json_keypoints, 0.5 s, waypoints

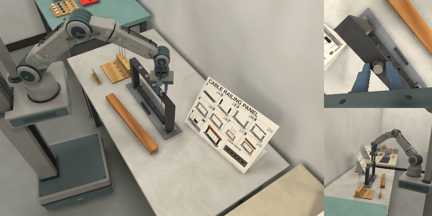R 628 -212 242, 0 0 -100, -94 34 0, 28. Base. Camera 350 -1079 1220, 19 60 -77, 95 -31 0
{"arm": {"points": [627.8, -212.3, 362.4, 650.2, -220.5, 242.3, 604.9, -203.8, 242.4]}, "base": [0.0, 0.0, 0.000]}

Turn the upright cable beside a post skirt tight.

{"arm": {"points": [626.9, -212.2, 362.4, 642.7, -194.7, 242.3, 610.3, -230.3, 242.5]}}
